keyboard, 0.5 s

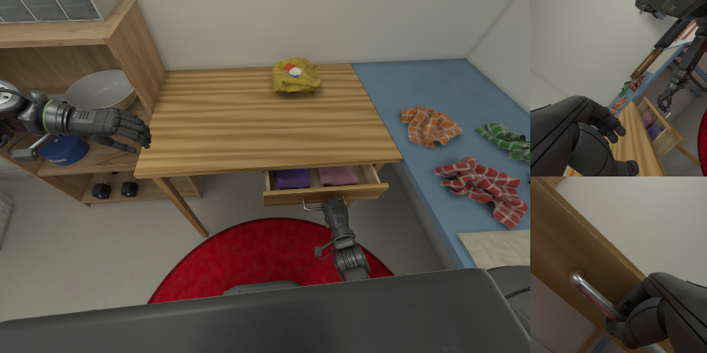R 202 641 290, -5 75 66, -5 -66 75, 0, tips 13 37 103, 17 42 105, 4 39 103, -10 40 100, -23 51 91. L -283 349 304, 42 90 13, -90 43 -4, 31, tips 13 -18 104, 18 -61 105, 3 -61 105, -11 -61 102, -23 -63 91. Base. Head -6 57. Camera 1332, 0 84 54, 100 0 0

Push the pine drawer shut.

R> a1 w13 L> x1
